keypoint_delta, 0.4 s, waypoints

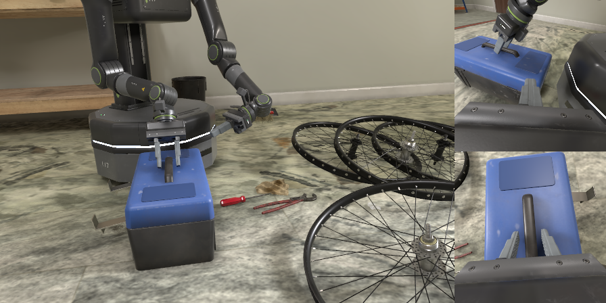R -180 337 889, 9 84 -54, -99 0 -16, 42. L -55 308 1086, -82 33 -46, -49 0 87, 0. Camera 536, -1 33 94, 100 4 0

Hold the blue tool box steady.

R499476497540499505461504500 L502502499500498498500498498
